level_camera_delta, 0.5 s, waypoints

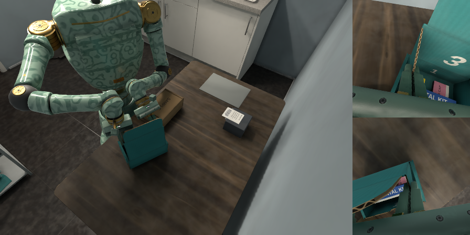R -198 781 469, 10 97 -22, -91 1 -41, 2. L -60 810 569, 48 62 -62, -77 -3 -64, 2. Base. Camera 945, 3 79 61, 100 -4 0

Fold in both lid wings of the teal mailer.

R487525523466496481498 L492528515469504478498 B500500500
